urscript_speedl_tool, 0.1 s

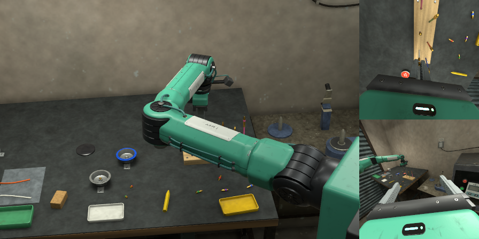R 754 887 1179, -65 7 76, 76 -4 65, 110. L 26 1138 1631, 0 100 0, -7 0 -100, 7. Camera 1280, -2 57 82, 100 4 0

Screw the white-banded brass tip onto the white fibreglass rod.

speedl(in_tool([0.000, 0.000, 0.000, 0.00, 0.00, 0.00]), a=5) # right
rq_move(0) # right
speedl(in_tool([0.000, 0.000, 0.000, 0.00, 0.00, 1.73]), a=5) # left
rq_move(254) # left
